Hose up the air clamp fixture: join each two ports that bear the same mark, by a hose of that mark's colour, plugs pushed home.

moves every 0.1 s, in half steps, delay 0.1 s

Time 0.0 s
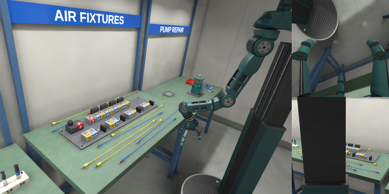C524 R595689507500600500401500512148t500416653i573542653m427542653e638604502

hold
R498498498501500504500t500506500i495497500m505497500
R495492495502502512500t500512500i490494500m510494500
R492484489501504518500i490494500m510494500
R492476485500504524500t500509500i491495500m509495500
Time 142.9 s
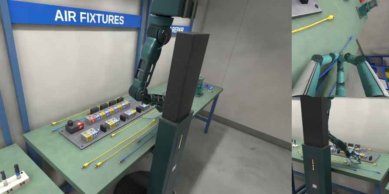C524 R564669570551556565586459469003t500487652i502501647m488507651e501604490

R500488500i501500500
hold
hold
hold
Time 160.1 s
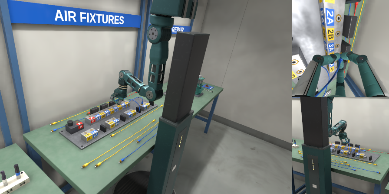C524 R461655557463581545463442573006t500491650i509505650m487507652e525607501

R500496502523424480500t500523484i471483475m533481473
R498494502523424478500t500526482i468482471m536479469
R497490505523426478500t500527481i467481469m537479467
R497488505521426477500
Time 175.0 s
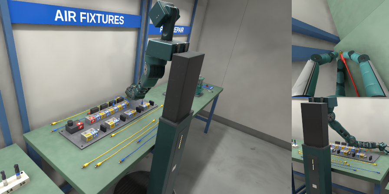C524 R498679673521556580486583446014t500485651i513508652m487508652e502635560

R500502500m509495495
R500500500t500502499
R500494500
R500482500
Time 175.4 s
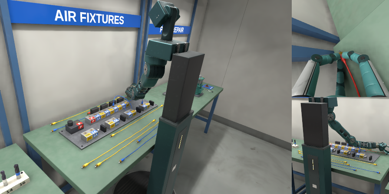C524 R498679673521556580486583446009t500490648i512507651m488507651e502635560

R500470500
R500464498
R500462500
R498470500
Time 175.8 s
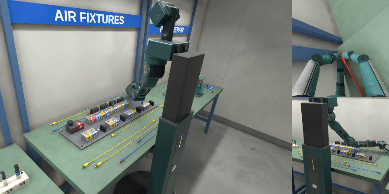C524 R498673673522556580486583446009t500490649i512507651m488507651e503638557

R498478500
R500490500
hold
hold
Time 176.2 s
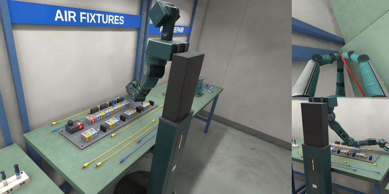C524 R498669673521556580486583446009t500490649i512507651m488507651e503639556

hold
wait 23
R503478508496510503500
R512460510495518505500
R530456500495522507500
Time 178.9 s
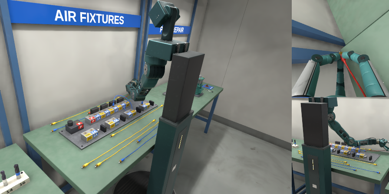C524 R498666674524557578483582446009t500490649i512507651m488507651e503638557

R549474479497520508500
R550486470503514508500
R538498470507506505500
R519500481
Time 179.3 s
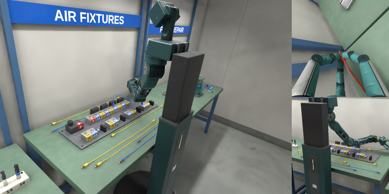C524 R507662670530559575472581448009t500490649i512507651m488507651e504639556

R505500493
hold
hold
hold
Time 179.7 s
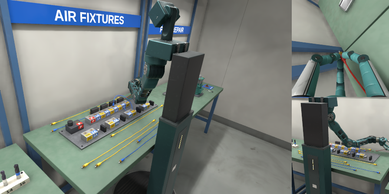C524 R509662669530558576472581449009t500490649i512507651m488507651e506642553

R500498500
R500492500e500492500
R500480500e500480500
R500468500e500468500
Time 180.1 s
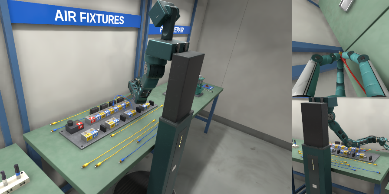C524 R509661669530558576472581449009t500490649i512507651m488507651e506641553

R500460500e500462500
R500450498e500460500
R500446500e500458500
R500454500e500458500
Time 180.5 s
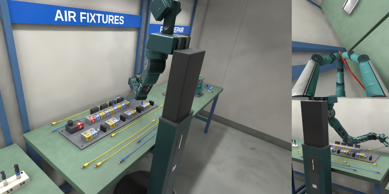C524 R509651669530558576472581449009t500490649i512507651m488507651e506634553

R500458500e500458500
R500460500e500458498
R500458500e500458500
R500460500e500458500
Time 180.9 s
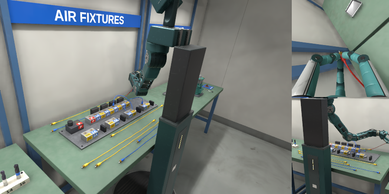C524 R509642669530558576472581449009t500490649i512507651m488507651e506625553

R500458500e500458500
R500460500e500458498
R500458500e500458498
R500456500e500458498
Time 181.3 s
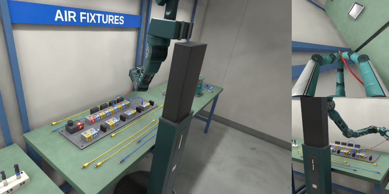C524 R509634669530558576472581449009t500490649i512507651m488507651e506616553

R500456498e500458498
R500458498e500458498
R500460500e500458500
R500460500e500458500
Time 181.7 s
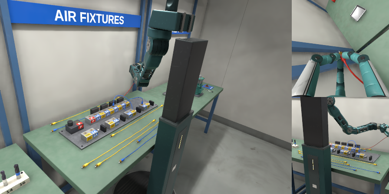C524 R509625668530558576472581449009t500490649i512507651m488507651e506607553

R500456500e500458500
R500456500e500458500
R500460500e500458500
R500466500e500458500
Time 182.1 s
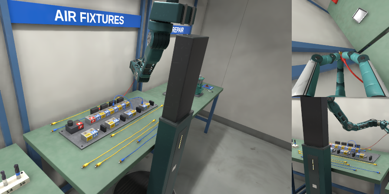C524 R509616669530558576472581449009t500490649i512507651m488507651e506599553

R500478500e500464500
R500490500e500480500
hold
hold
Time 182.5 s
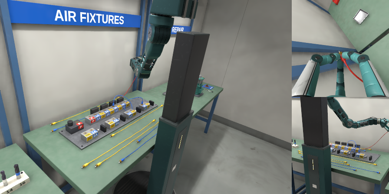C524 R509612669530558576472581449009t500490649i512507651m488507651e506591553

hold
hold
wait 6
R506496487498506502500
R516500469495514507500
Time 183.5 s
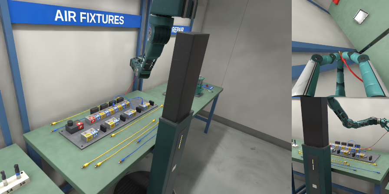C524 R509612669530558576472581449009t500490649i512507651m488507651e506592553

R530518445490524514500
R544540425485534518500
R552554412481540523500
R556562403477544524500
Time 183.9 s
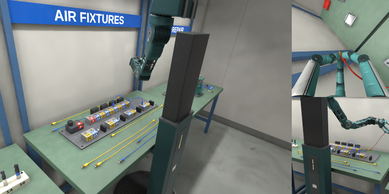C524 R515616658536566566457575450009t500490649i512507651m488507651e507595548

R560568398477544526500
R558568399477544526500
R558568399475544524500
R556570399475544524500
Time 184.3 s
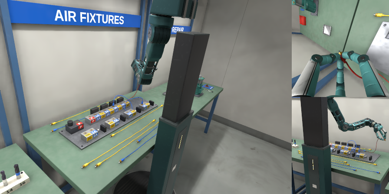C524 R527630637539581543430557457009t500490649i512507651m488507651e510599541

R554574399477544524500
R551576404477544524500
R544578415479538521500
R532580431484530516500
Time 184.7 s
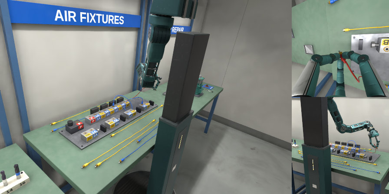C524 R538645616534593517411537474009t500490649i512507651m488507651e515601536

R520578455489520510500
R507570477495510505500
R499550494
R494532499
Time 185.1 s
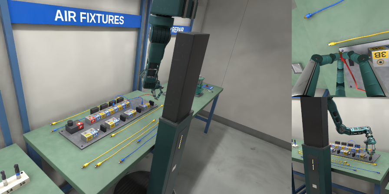C524 R543662605527596504405528486009t500490649i512507651m488507651e517602535

R494516501
hold
R500502500
hold
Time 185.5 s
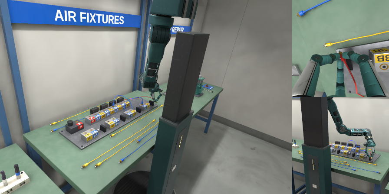C524 R542666605527596504405528486009t500490649i512507651m488507651e517602535

hold
hold
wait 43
R496504501t500499501i492496496m507496497
R492508501498502500500t500498501i494497497m505497498
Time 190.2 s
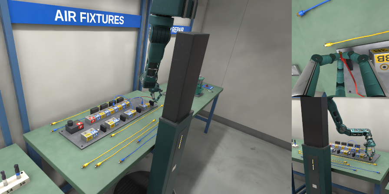C524 R542666605527596504405528486009t500490649i512507651m488507651e517602535

R490508501t500497502i496498498m504498499
R492506501t500497502i497498499m503498499
R494508499t500497501i498499499m502499499
R492510499
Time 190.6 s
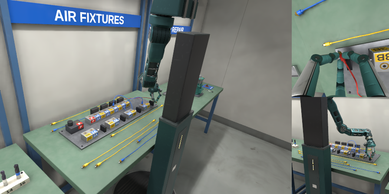C524 R541667605528596504405528486011t500487651i512507651m487508652e516601537

R492512499t500498500m502499499
R493508497i499499499m502499499
Ri500500501m501500499
R498502498
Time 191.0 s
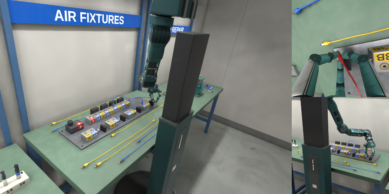C524 R540669605527596503405528486013t500484651i511507651m486508652e516601537

Ri502501501m500499500
Ri501500500
Ri500500499
Rt500501500i500499500m500499500
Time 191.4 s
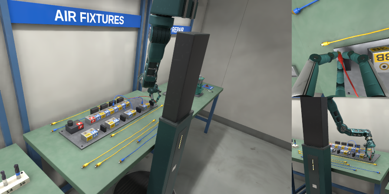C524 R540669605527596503405527486014t500484651i512507652m486508652e516601537

Rm501499500
hold
Rm502499499
Ri499499500
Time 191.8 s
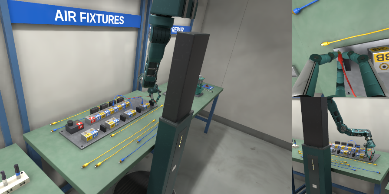C524 R540669605527596503405527486014t500484652i512507652m486508652e516601537

Rt500507497i491495495m510494495
Rt500518491i478487485m522487486
Rt500527482i468481471m532481473
Rt500528481i466480468m532481471
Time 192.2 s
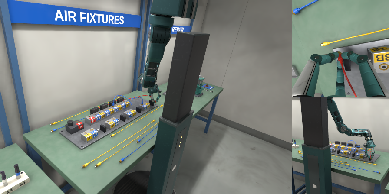C524 R540669605527596503405527486008t500487651i510506651m490506650e516601537

hold
Rm531482473
hold
R500498502
R504490501
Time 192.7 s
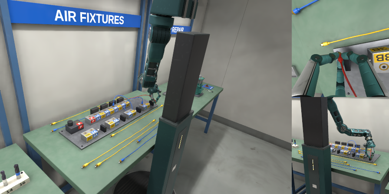C524 R540669605527596503405527486006t500488650i510506650m491505649e516601537

R512474502
R517452504502500502500t500523485i471483475m526485479
R511426508507504505500t500519489i476485481m521488485
R493404509518510515500i476485481
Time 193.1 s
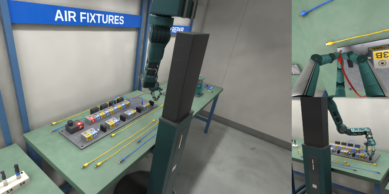C524 R542662606526596505405527487006t500487650i510506650m490506649e517602536

R469394507533518530500t500520487i474484479m523487483
R441402499543524542500t500524485i471482475m526485480
R417420488546528550500t500526482i468481471m529483476
R399440474546530554500t500528481i467480469m531483474
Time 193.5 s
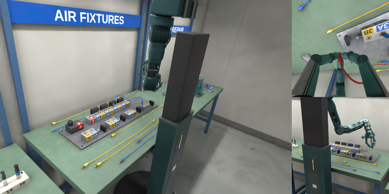C524 R533641607506596526400505504006t500487650i510506650m490506649e518604530

R387456462543532558500i467480469
R379466449537532559500i467480469
R378476439531532560500i467480469
R379482433525532559500i468480469
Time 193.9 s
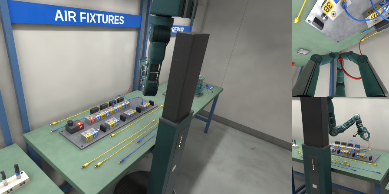C524 R509632599478581554410462521006t500488650i509505650m490505649e518607515

R380486427517534558500i468479469
R383488422506534558500i468479469m530483475
R387492418498534555500i468479469
R390492415493534552500i468479469
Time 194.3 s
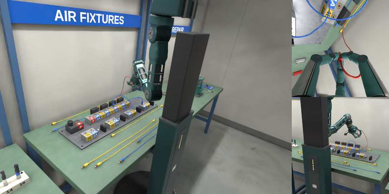C524 R484628583464563569440428535006t500488650i509505650m490505649e524607499

R394492414489532546500i468479469
R396494414482532543500i468479468
R396500410476534540500i468479468
R395506406471538535500t501528480i468479468
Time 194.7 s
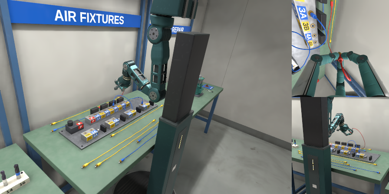C524 R463626565463558573475418552006t500488650i509505650m490506649e530607498

R397518402466540527500t501528480i468479468
R400530399460540518500t500527481i467481470m532481471
R406542399454542507500
R410550398449544497500
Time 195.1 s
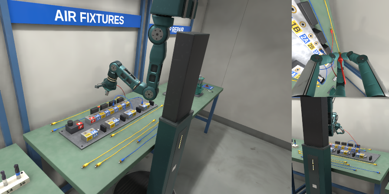C524 R443630545473570566506432573006t500488650i509505650m491505649e520607505

R414556399446546488500
R423562404445544482500
R435570413446538478500
R452574432457530480500
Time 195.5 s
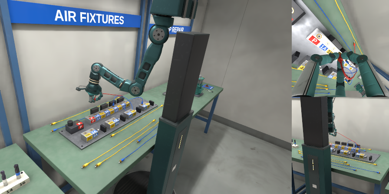C524 R428643524499591541527460588006t500488650i509505650m491505649e498604508

R472572460472520488500
R489564481485510496500
R499548494494504499500
R502530498
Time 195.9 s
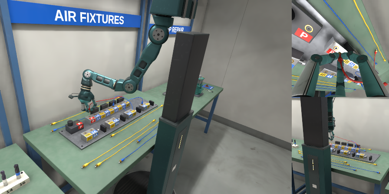C524 R423657516511596525535473590006t500488650i509505650m491505649e488601509

R500516500t500523485i471483476m528484477
R498508500t500519489i476486482m523487483
hold
hold
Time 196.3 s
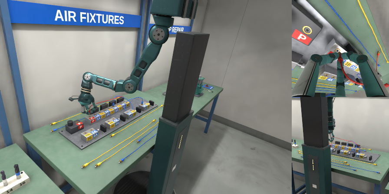C524 R423660516511596524535474590007t500487650i510506650m490506649e488601509

hold
hold
hold
R502504500488500498500
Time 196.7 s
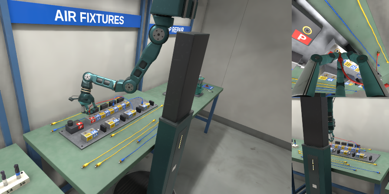C524 R423660516511596524535474590007t500487651i510506650m490506649e488601509

R504508501477500497500
R504508501481500497500
R502506500492500499500
R500506500
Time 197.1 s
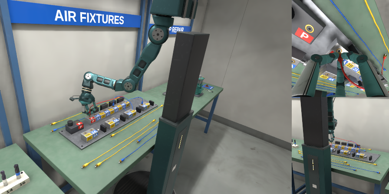C524 R423661515513598513535483592007t500487651i510506650m490506649e487600512

R500506500
R500506500
R500506500
R500508500
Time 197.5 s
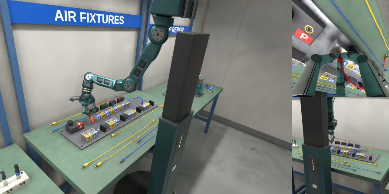C524 R423662515512598513535484592007t500487651i510506650m490506649e487600512

Rt500523486i472484477m526485479
R502506498t500525483i469482473m529483475
Rt500528481i467481469m532481471
hold
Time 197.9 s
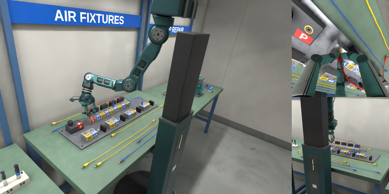C524 R423663515512598513535484592006t500487650i509505650m491505649e487600512

hold
R502510500i467481470
R502516500
R502520500
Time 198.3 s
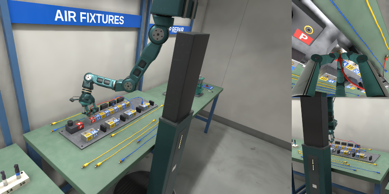C524 R423663515512598513535484592006t500488650i509505650m491505649e487600512

R502522500
R502526500
R504530499
hold
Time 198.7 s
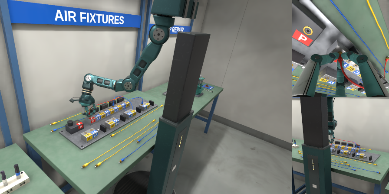C524 R423665515511598513535484592006t500488650i509505650m491505649e487600512

R504524499
hold
hold
hold
R502522500
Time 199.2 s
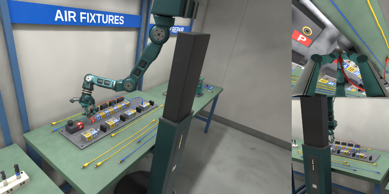C524 R423665515511599513535484592006t500488650i509505650m491505649e487600512

R502514500
R504506499
R502500500
R502496500
hold
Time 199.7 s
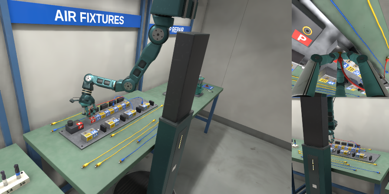C524 R423665515512598513535484592006t500488650i509505650m491505649e487600512

Rt500523486i472484477m527484479
Rt500522486i473484478m526485480
Rt500525484i470482474m529483476
Rt500528481i467481470m532481471
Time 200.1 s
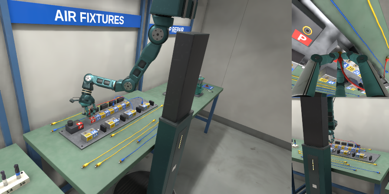C524 R423665515512598513535484592006t500487650i509505650m491505649e487600512

hold
Rt500522487i474485479m526485480
Rt500508496i490494494m510494494
R500500500t500499500i500500501m499500500
Rt500499500i501500500
R500496500t500501500i499500500
R500478500t500500499i500500499
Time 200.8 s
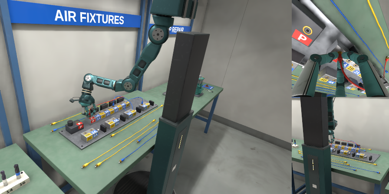C524 R423664515512598513535484592011t500485651i511507651m489506650e487600512

R500454498t500498499i502501499m498501500
R494424487t500497499
R489404477502496502500t500497500i504502500m496502500
R478396491514478516500t500497501i504503501m496502501
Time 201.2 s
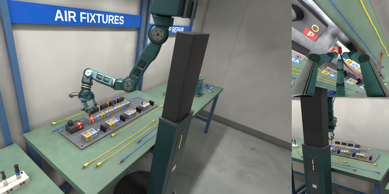C524 R422653514512598513535484592014t500483650i513507650m488507650e487600511

R471404512529458530500t500497502i504503502m496503502
R472436532538444537500m496502502
R478472544539438535500i502501501
R486496553541434528500t500499500i502501501m498501501
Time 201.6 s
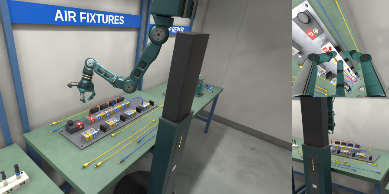C524 R416636517484593532510469595023t500479652i517510652m483510652e487601509

R493502560540430522500
R497508563539428517500
R501510563538428511500
R507512564539426504500
